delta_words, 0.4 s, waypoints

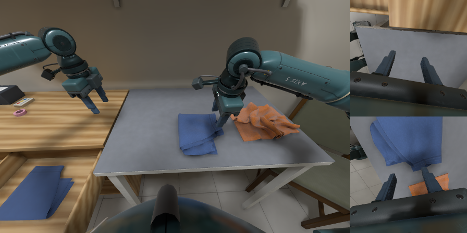R 147 280 322, 3 97 23, -4 -23 97, 56. L -281 271 377, 8 99 8, 9 -8 99, 57. Base. Head -3 41. Camera 608, 0 66 75, 100 0 0

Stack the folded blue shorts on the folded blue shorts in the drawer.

R left 40 down 17 near 4 tipaway 2 cw 26 tipleft 4 L right 73 down 6 away 27 tipaway 1 cw 22 tipright 1 B500500500
